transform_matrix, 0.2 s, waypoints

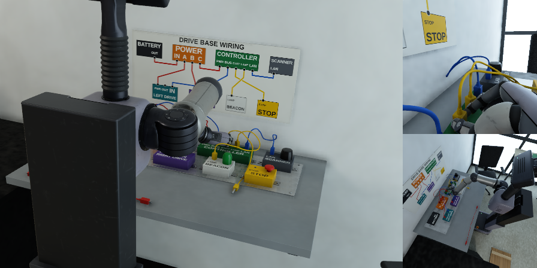R 668 -135 60, 79 -7 -61, 0 -99 12, 2, tips 18 31 103, 13 51 105, 6 38 52, -8 36 47. Base. Camera -854 -519 735, 88 28 -38, 33 -94 5
matrix: 0.618 0.003 0.786 0.668 0.096 -0.993 -0.071 -0.135 0.781 0.119 -0.614 0.060; gripper: 0.002; thumb: 0.018 0.031 0.103; index: 0.013 0.051 0.105; middle: 0.006 0.038 0.052; ring: -0.008 0.036 0.047
base: 0.000 0.000 0.000

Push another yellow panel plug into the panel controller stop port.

matrix: 0.626 0.006 0.780 0.670 0.087 -0.994 -0.063 -0.137 0.775 0.107 -0.623 0.065; gripper: 0.000; thumb: 0.017 0.044 0.098; index: 0.016 0.036 0.099; middle: 0.006 0.037 0.053; ring: -0.008 0.035 0.047
